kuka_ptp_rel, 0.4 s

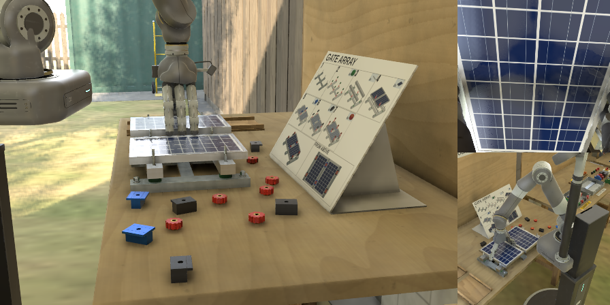R joints -54 23 -7 127 -4 35 113, 342 305 79, 0 -1 -100, 19 -98 1, 152, tips 0 -103 169, 30 103 171, 0 103 171, -30 103 171. Torso joints 803. Base. Camera 498 -1068 348, -2 97 -25, 100 2 -1

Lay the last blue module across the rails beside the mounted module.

PTP_REL {A1 0.03, A2 1.08, A3 0.18, A4 0.08, A5 0.65, A6 -1.34, A7 0.23}
